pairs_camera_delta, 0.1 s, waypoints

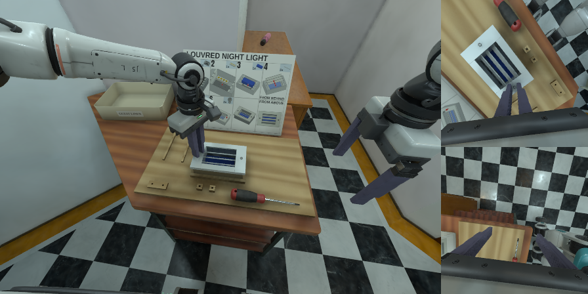R 303 61 401, 0 67 74, -15 74 -66, 123. L -72 13 551, 0 67 74, -61 59 -53, 14. Base. Head 4 48. Camera 1299, 0 -67 -74

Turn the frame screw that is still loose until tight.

R: position x=-1 y=+0 z=+0 rotation rx=+0.1 ry=-0.2 rz=+0.2 | L: position x=+0 y=+0 z=+0 rotation rx=+0.0 ry=-18.7 rz=-20.8 | base forward=+0 left=+0 turn_left=+0.0 | head pan=-0.3 tilt=+0.0
